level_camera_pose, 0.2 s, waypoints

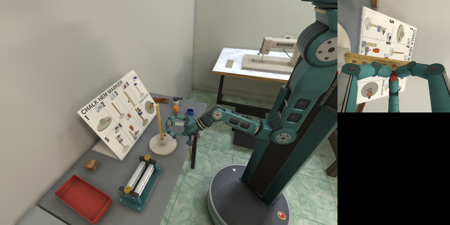R -44 537 565, -99 2 15, 4 -94 35, 9, tips 0 -13 136, 11 6 136, -11 6 135. Base. Camera 1462, -3 63 77, 100 5 0
R489634391401502515504406535009t500500500i500500500m500500500 B500500500

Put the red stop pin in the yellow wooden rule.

R489634391401502515501402519000t500502498i497496497m503496497
